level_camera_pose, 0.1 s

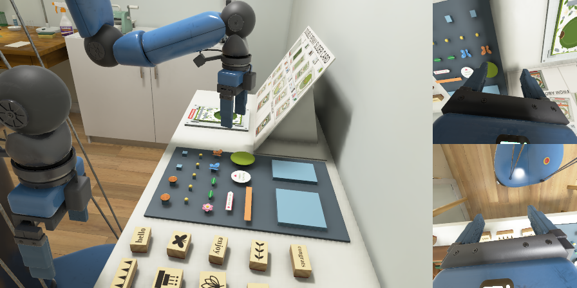R -215 357 304, -8 100 0, 6 0 100, 94. L 56 321 673, 3 100 0, 46 -1 89, 71. Base. Camera 1226, 2 52 86, 100 -4 0
R446589326492600500506500600094 L514580418503600500546499589071 B500500500

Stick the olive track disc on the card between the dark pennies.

L517584411502600500531500595071
